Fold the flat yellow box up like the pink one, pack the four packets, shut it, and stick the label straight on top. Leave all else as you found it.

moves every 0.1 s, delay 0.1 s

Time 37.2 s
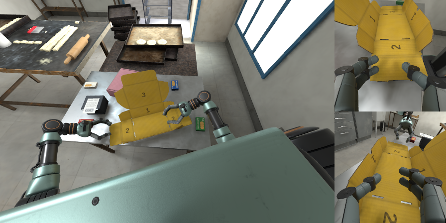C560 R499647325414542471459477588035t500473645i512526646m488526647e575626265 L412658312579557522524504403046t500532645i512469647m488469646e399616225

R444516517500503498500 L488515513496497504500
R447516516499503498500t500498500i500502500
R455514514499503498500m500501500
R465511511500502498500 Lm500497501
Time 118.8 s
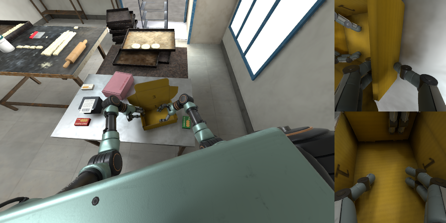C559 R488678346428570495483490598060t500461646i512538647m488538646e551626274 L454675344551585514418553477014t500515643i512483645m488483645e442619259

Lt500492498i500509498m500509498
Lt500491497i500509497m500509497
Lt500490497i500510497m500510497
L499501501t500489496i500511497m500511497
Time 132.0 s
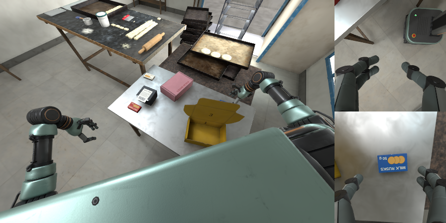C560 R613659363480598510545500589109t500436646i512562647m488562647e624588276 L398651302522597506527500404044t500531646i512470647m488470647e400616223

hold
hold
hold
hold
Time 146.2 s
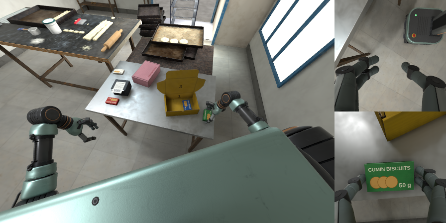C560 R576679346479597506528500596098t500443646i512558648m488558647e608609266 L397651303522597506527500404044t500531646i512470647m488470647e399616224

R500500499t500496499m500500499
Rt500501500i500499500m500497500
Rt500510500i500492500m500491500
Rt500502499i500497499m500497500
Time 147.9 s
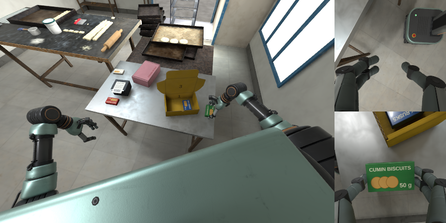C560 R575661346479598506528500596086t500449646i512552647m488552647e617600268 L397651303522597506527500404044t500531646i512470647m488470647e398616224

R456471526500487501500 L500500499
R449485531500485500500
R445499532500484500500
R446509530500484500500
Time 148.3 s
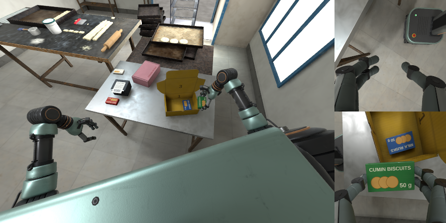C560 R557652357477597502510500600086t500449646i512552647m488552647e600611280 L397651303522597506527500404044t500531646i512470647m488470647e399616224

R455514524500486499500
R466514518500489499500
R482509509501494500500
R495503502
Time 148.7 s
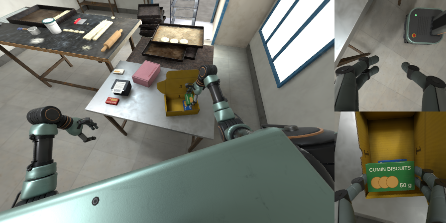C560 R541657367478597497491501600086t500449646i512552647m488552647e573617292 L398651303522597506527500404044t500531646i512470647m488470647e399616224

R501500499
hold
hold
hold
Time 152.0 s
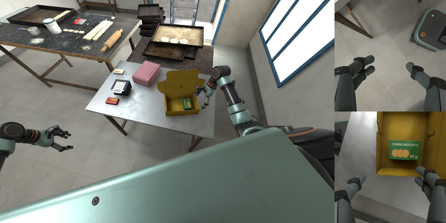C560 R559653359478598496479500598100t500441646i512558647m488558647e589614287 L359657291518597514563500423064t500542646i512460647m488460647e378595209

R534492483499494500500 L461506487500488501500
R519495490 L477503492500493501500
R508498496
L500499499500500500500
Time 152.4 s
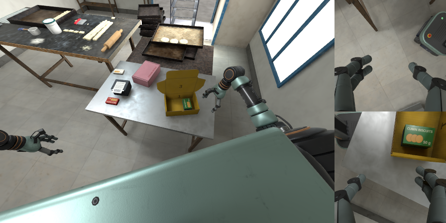C560 R570650353479598494473500596100t500441646i512558647m488558647e606605282 L345659287515597517574500433073t500546646i512456647m488456647e375591209

hold
hold
hold
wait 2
L501498499
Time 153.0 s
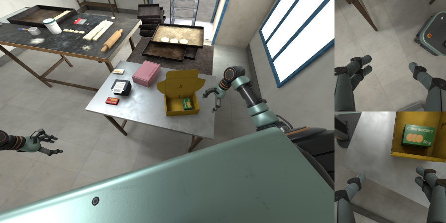C560 R571651353479597493473501596100t500441646i512558647m488558647e606605282 L345659287515597517574500433073t500546646i512455647m488455647e375591209

hold
L501499499
hold
L501499499
B501502498
B504506491
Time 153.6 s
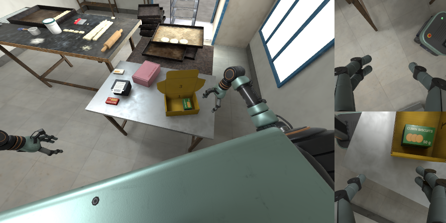C560 R571651353479597493473501596100t500441646i512558647m488558647e606605282 L345659287515597517574500433073t500546646i512455647m488455647e375591208

B508513481
B513521470
R498499500500499500500 B517528461
B522534452
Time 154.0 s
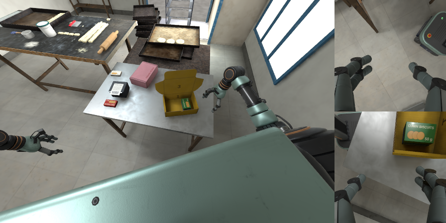C560 R570651354478597494473500596100t500441646i512558647m488558647e605605282 L345658287515597517574500433073t500546646i512455647m488455647e374591209

B526540443
B530545434
B532549428
B535552423
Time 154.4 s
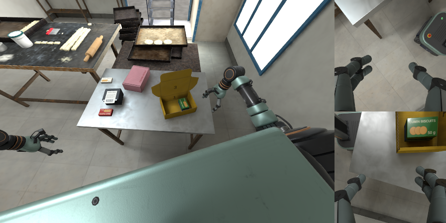C560 R570651354478597493472500596100t500441646i512558647m488558647e606605282 L345659287515597517574500433073t500546646i512455647m488455647e375591209

B538556419
B539557417
B540559414
B539557415
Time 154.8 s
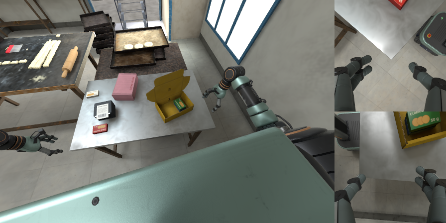C559 R570651354478597493472500596100t500441646i512558647m488558647e606605283 L345659287515597517574500433073t500546646i512455647m488455647e375591209

B540558414
B539556417
B537553422
B534550427
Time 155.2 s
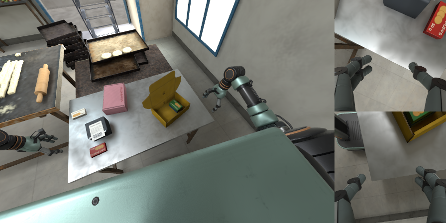C560 R571650353479597493472500596100t500441646i512558647m488558647e607605282 L345659287515597517574500433073t500546646i512455647m488455647e376591209

B531547431
B527541439
B523536448
B518529458
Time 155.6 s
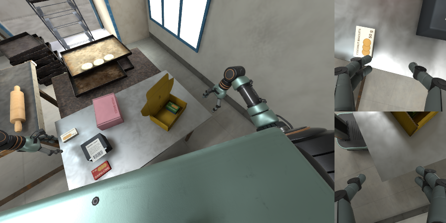C560 R571650353479597493472501596100t500441646i512558647m488558647e607605282 L346659287516597517574500433073t500546646i512455647m488455647e376591208

B514523467
B510516477
B505509488
hold
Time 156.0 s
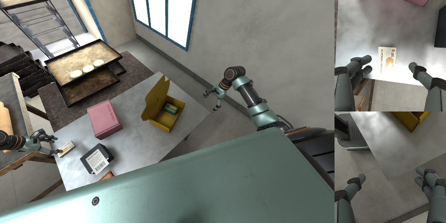C560 R571650353479597493472500596100t500441646i512558647m488558647e607605281 L346659287516597516574500433073t500546646i512455647m488455647e375591209

hold
hold
hold
hold
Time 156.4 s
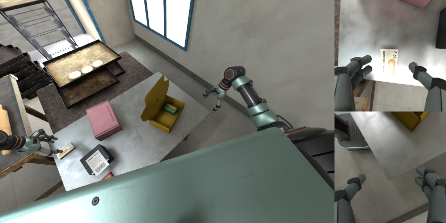C560 R570651353479597493472500596100t500441646i512558647m488558647e606605282 L345659287515597517574500433073t500546646i512455647m488455647e375591208

hold
hold
hold
hold
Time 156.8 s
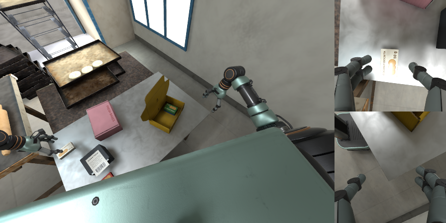C560 R571651353479597493472501596100t500441646i512558647m488558647e607605282 L345659287515597517574500433073t500546646i512455647m488455647e376591208

hold
L498512497
L495526494500499500500
L494537493
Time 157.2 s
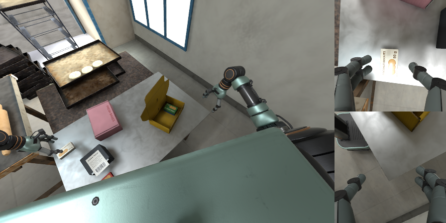C560 R571651353479597493472500596100t500441646i512558647m488558647e606605282 L345660287515597517574500433073t500546646i512455647m488455647e376592209

L494537494
L497533496
L500524498
L501513499
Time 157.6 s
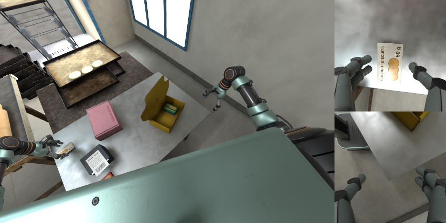C560 R571651353479597493472500596100t500441646i512558647m488558647e607605282 L343675284516597517575499433073t500546646i512455647m488455647e381599213

hold
hold
Lt500497500i500503500m500503500
L500500499t500496500
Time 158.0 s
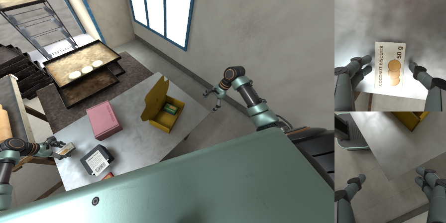C560 R571651353479597493472500596100t500441646i512558647m488558647e606605282 L343679284515597517574500433073t500546646i512455647m488455647e382601214

Lt500492500i500506500m500506500
Lt500488499i500509500m500510500
Lt500492499i500507499m500508499
Lt500490499i500509499m500510499
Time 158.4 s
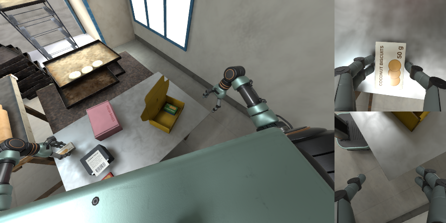C560 R571651353479597493472500596100t500441646i512558647m488558647e606605282 L343679284515597517574500433056t500536645i512463647m488462647e382601214

Lt500501500i500500501m500503500
Lt500497500i500502500
Lt500493499i500505499m500504500
Lt500490499i500508499m500506500
Lt500490498m500507499
Li500508499m500508499
Lt500489498i500510499m500510499
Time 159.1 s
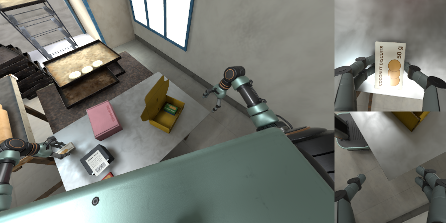C560 R571651353479597493472500596100t500441646i512558647m488558647e606605282 L343679284515597517575500433051t500533645i512465647m488464646e382601214

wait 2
L500488499
L500475499
L500461499
L501453499
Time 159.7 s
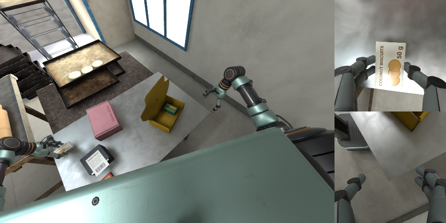C560 R571651353479597493472501596100t500441646i512558647m488558647e607605282 L343674284515597517575500433050t500533645i512466647m488466646e381599212

L501449499
L501450499
L501457499
L501467499
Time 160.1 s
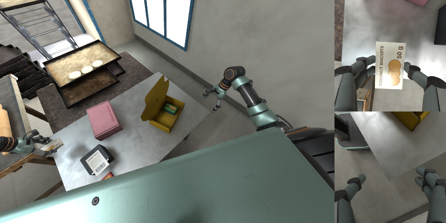C560 R571651353479597493472500596100t500441646i512558647m488558647e607605282 L343653284515598517575500433050t500533645i512466647m488466646e373586206

L500480499
hold
hold
L501499499
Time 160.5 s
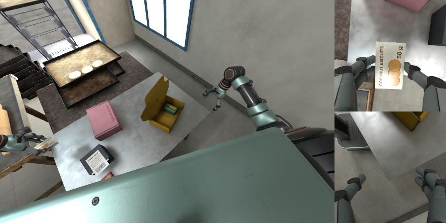C560 R571651353479597493472500596100t500441646i512558647m488558647e606605282 L343646284515597517575500433050t500533645i512466647m488466646e370578204

hold
B499495502
B496487505
B493477509
B490467512
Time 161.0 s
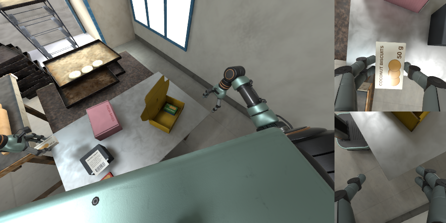C560 R571650353479598493472501596100t500441646i512558647m488558647e608605282 L343647284516597517574499433050t500533645i512466647m488466646e371578204

B488459515
B485451518
B483444521
B482438524
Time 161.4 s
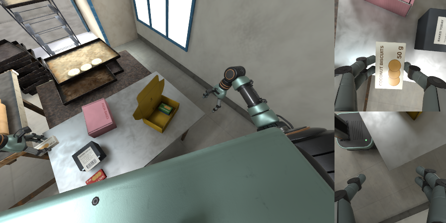C560 R571651353479597493472500596100t500441646i512558647m488558647e610605282 L343646284515597517574500433050t500533645i512466647m488466646e373578203

B482435526
B481431527
B480429527
B479429526
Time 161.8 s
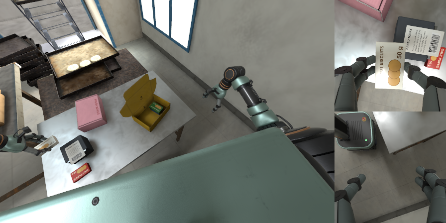C560 R571650353479597493472500596100t500441646i512558647m488558647e610605283 L343646284515597517575500433050t500533645i512466647m488466646e374578203

B480431526
B481432526
B483438524
B483443522
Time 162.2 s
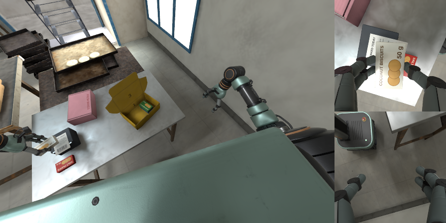C560 R570651353478597493472500596100t500441646i512558647m488558647e606605282 L342646285515597517575500433050t500533645i512466647m488466646e369578205

B485451519
B487457517
B490466513
B493475509
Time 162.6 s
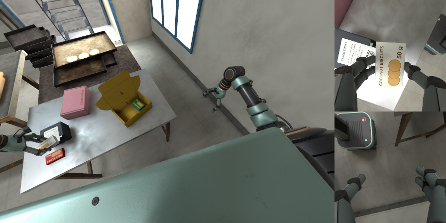C560 R570651353478597493472500596100t500441646i512558647m488558647e605605282 L342646284515597517575500433050t500533645i512466647m488466646e369578204

B495484506
hold
hold
hold
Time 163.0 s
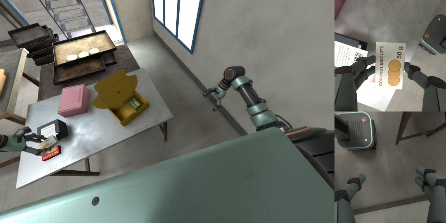C560 R570651353478597493472500596100t500441646i512558647m488558647e605605282 L342646284515597517575500433050t500533645i512466647m488466646e369578204

hold
hold
hold
L518499507
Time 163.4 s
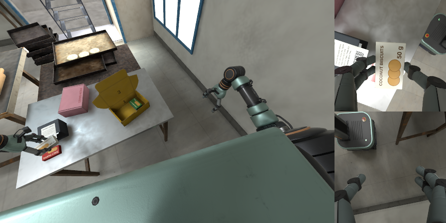C560 R571650353479597493472501596100t500441646i512558647m488558647e607605282 L343647284515597517575500433050t500533645i512466647m488466646e370578204

L534502517
L549505526500501500500
L557506532
L562506536
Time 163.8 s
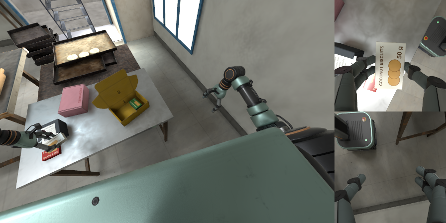C560 R571651353479597493472500596100t500441646i512558647m488558647e607605282 L354648290515597516574500433050t500533645i512466647m488466646e373585206

L563506537500501500500
L562506539
L559506540
L558506543501501500500
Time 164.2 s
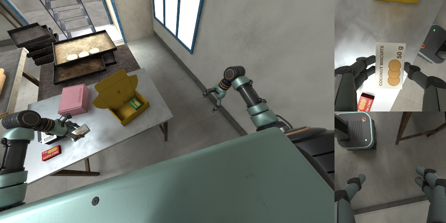C560 R570651353479597493472500596100t500441646i512558647m488558647e606605282 L379651305515597516573500432050t500533645i512466647m488466646e388608220

L557506546
L554506548
L553507549500501500500
L551507551
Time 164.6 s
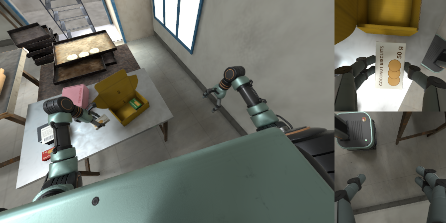C560 R570651353479597493472500596100t500441646i512558647m488558647e606605281 L399653322516597517573500431050t500533645i512466647m488466646e413620241

L548506549
L540505543
L531504534500501501500
L517501519
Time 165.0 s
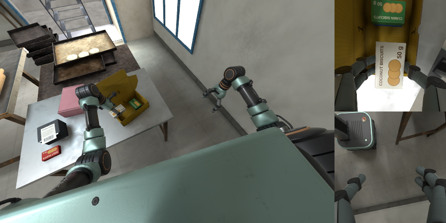C560 R570651353478597493472501596100t500441646i512558647m488558647e606605281 L421657344516597516572500431050t500533645i512466647m488466646e433617260

L506499505501500500500
L499499498
hold
hold
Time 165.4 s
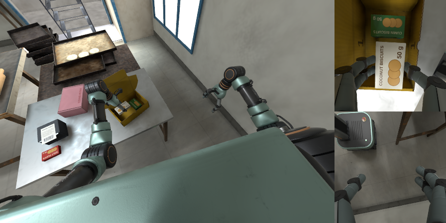C560 R570651353478597493472500596100t500441646i512558647m488558647e606605281 L426657349515598516572500430050t500533645i512466647m488466646e436615264

hold
L499499499
L497499499
L497499499
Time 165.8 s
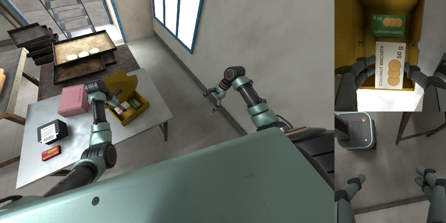C560 R570651353478597493472501596100t500441646i512558647m488558647e606605281 L426657349515597516572500430050t500533645i512466647m488466646e436615264

hold
hold
hold
L499513499
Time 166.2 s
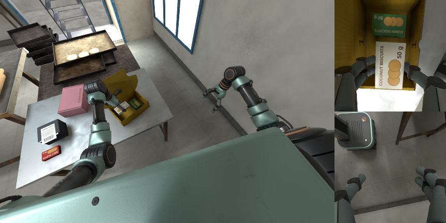C560 R570651353478597493472500596100t500441646i512558647m488558647e606605281 L425657349515597516572500430050t500533645i512466647m488466646e436615264

L498527499
L498538498
L499538499
L500531499
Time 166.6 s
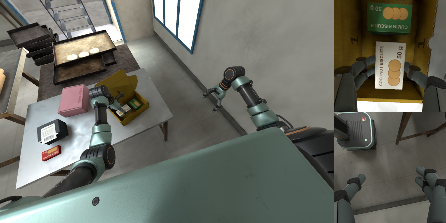C560 R570651353478597493472500596100t500441646i512558647m488558647e606605281 L425669349515597516572500430050t500533645i512466647m488466646e435616263

L500521499t500491498i500507498m500506499
L499511499t500497500i500502500m500502500
L499506498t500501500i500499500m500499500
Lt500502500i500498500m500498500
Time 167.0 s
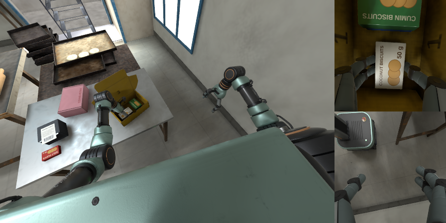C560 R570651353478597493472500596100t500441646i512558647m488558647e606605281 L424677350515597516572500430052t500534646i512465647m488465647e435616263

Lt500503500i500497500m500497500
L500499499t500504500i500496500m500496500
Lt500508500i500493500m500493500
Li500495500m500495500
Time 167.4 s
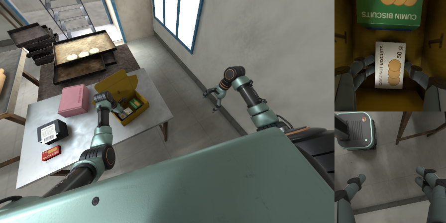C560 R570651353478597493472500596100t500441646i512558647m488558647e606605281 L425678349515597516572500430060t500538646i512461647m488461647e435616263

hold
Lt500503500
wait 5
L500499498
hold
hold
hold
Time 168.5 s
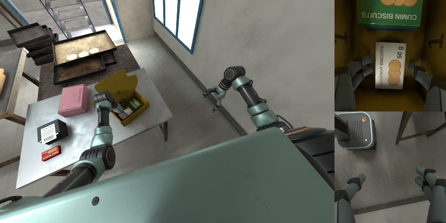C560 R570651353478597493472500596100t500441646i512558647m488558647e606605281 L425678349515597516572500430070t500544646i512457647m488457647e435616262

L500484498
L499467498
L497451497
L493449490500497500500t500502500i500497500m500497500
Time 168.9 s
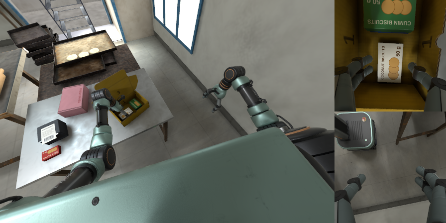C560 R570651353478597493472501596100t500441646i512558647m488558647e606605281 L425669349515597516572500430070t500545646i512457647m488457647e435616262

L479465473500490500500
L464486457500483500500t500504500i500496500m500496500
L452499449500479499500i500496500m500496500
L448500451500478499500t500504500i500496500m500496500
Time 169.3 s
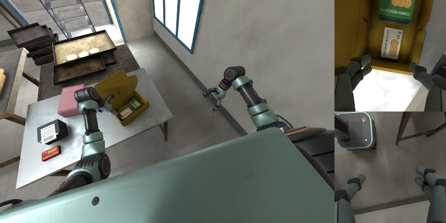C560 R570651353478597493472501596100t500441646i512558647m488558647e606605281 L414658337512597519582501443076t500547646i512454647m488454647e430620254

L445500455499479500500t500503500i500496500m500496500
L444500460499479500500t500504500i500496500m500496500
L442500462500479500500t500504500i500496500m500496500
L442500462500479500500m500497500
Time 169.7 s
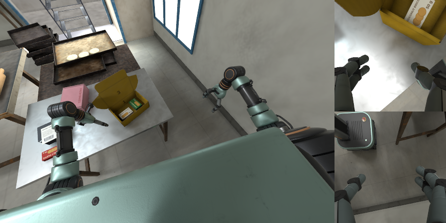C560 R570651353478597493472500596100t500441646i512558647m488558647e606605282 L392658320506597521596500470085t500552646i512449647m488449647e411621235

L440500461500479500500t500504500i500496500m500496500
L441500463500479500500
L440500464500479500500t500504500i500496500m500496500
L441499465500479500500
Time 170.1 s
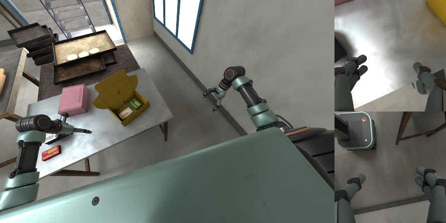C560 R571651353478597493472500596100t500441646i512558647m488558647e607605282 L368658305500597522600500500093t500556646i512445647m488445647e390610217

L441499465500480500500t500504500i500496500m500496500
L441499465500480500500
L440500465500479501500t500505500i500495500m500495500
L443499467500480501500t500503500
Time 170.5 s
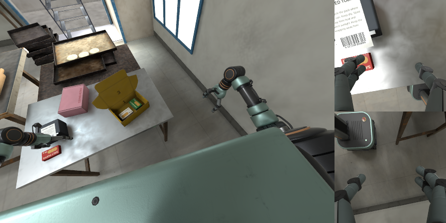C560 R571651353479597493472500596100t500441646i512558647m488558647e606605282 L343658291494598521596500529101t500560646i512442647m488441647e377593206

L450499471500483501500t500503500i500496500m500496500
L461499477500486500500
L479499487500492500500
hold
